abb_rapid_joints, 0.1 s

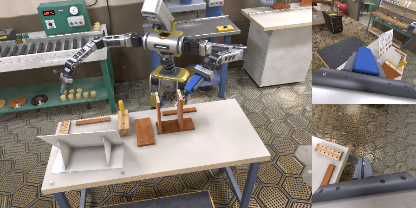R joints 81 76 -92 67 -103 49 26, 511 -633 170, 46 -28 -84, -48 -88 3, 5. L joints 86 90 -71 114 -83 38 0, 501 337 406, 82 -40 -41, -43 -90 1, 42. Torso joints 460. Base. Camera 1614 657 1194, -71 -35 -62, -39 92 -7
T_ROB_R: MoveAbsJ [80.9,76.2,-92.0,66.7,-103.2,49.2,25.7], vmax, fine, tool0;
T_ROB_R: g_MoveTo 4.6;
T_ROB_L: MoveAbsJ [86.3,90.1,-70.7,114.4,-82.6,38.2,-0.5], vmax, fine, tool0;
T_ROB_L: g_MoveTo 41.8;
Set_torso [460.1];
Set_base [0.0,0.0,0.0];

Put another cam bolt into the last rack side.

T_ROB_R: MoveAbsJ [81.6,77.7,-91.6,78.3,-108.2,54.3,32.6], vmax, fine, tool0;
T_ROB_R: g_MoveTo 0.0;
T_ROB_L: MoveAbsJ [86.3,90.2,-70.6,114.5,-82.6,38.2,-0.5], vmax, fine, tool0;
T_ROB_L: g_MoveTo 31.7;
Set_base [0.2,0.1,0.0];
